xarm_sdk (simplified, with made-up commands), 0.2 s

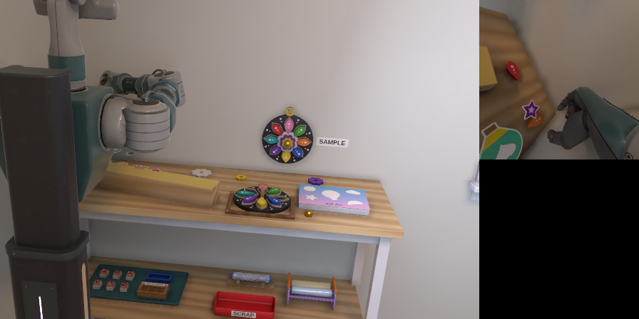R 639 199 100, 32 4 -94, -32 94 -7, 28, tips 15 17 124, 15 77 125, 6 43 74, -10 41 66, -21 39 59. Base. Camera -943 -445 639, 94 7 -34, 9 -99 5
arm.set_servo_cartesian([639.0, 198.8, 99.9, -175.7, 18.6, -159.9])
arm.set_gripper_position(245)
arm.move_thumb(15.0, 17.3, 124.4)
arm.move_index(14.8, 76.6, 125.4)
arm.move_middle(6.2, 43.3, 74.2)
arm.move_ring(-9.9, 40.5, 66.0)
arm.move_little(-21.0, 39.3, 59.3)
base.move(0.0, 0.0, 0.0)

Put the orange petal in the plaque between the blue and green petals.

arm.set_servo_cartesian([640.9, 197.7, 95.5, -175.7, 18.7, -159.9])
arm.set_gripper_position(254)
arm.move_thumb(14.8, 16.9, 124.4)
arm.move_index(14.7, 76.6, 125.3)
arm.move_middle(6.1, 43.5, 73.7)
arm.move_ring(-10.0, 40.6, 66.2)
arm.move_little(-21.3, 39.1, 58.6)
